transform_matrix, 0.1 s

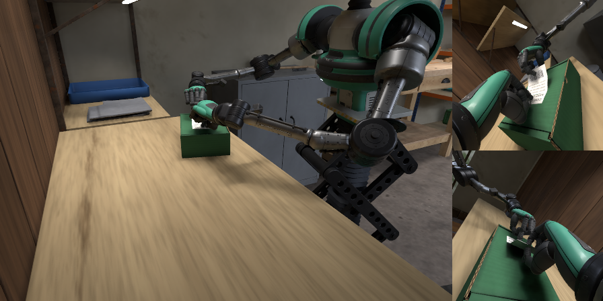R 533 -85 943, 6 66 -75, 14 74 66, 0, tips 17 38 106, 19 52 108, 6 45 63, -10 43 56, -22 42 51. L 538 -21 925, 26 -57 -78, -33 71 -62, 0, tips 21 -44 80, 17 -48 124, 6 -44 74, -10 -40 66, -22 -38 60. Base. Camera 643 912 1241, -18 -90 -40, -98 20 -1
right matrix: -0.989 0.137 0.062 0.533 0.143 0.737 0.661 -0.085 0.044 0.662 -0.748 0.943; gripper: 0.000; thumb: 0.017 0.038 0.106; index: 0.019 0.052 0.108; middle: 0.006 0.045 0.063; ring: -0.010 0.043 0.056; little: -0.022 0.042 0.051
left matrix: -0.904 -0.335 0.265 0.538 -0.427 0.706 -0.565 -0.021 0.002 -0.624 -0.781 0.925; gripper: 0.000; thumb: 0.021 -0.044 0.080; index: 0.017 -0.048 0.124; middle: 0.006 -0.044 0.074; ring: -0.010 -0.040 0.066; little: -0.022 -0.038 0.060
base: 0.000 0.000 0.000

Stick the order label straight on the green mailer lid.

right matrix: -0.989 0.138 0.062 0.534 0.144 0.737 0.661 -0.086 0.045 0.662 -0.748 0.944; gripper: 0.001; thumb: 0.017 0.033 0.107; index: 0.018 0.057 0.108; middle: 0.006 0.045 0.064; ring: -0.011 0.043 0.056; little: -0.021 0.042 0.051
left matrix: -0.905 -0.336 0.262 0.538 -0.426 0.710 -0.561 -0.021 0.002 -0.619 -0.785 0.920; thumb: 0.021 -0.044 0.081; index: 0.016 -0.049 0.124; ring: -0.010 -0.040 0.067
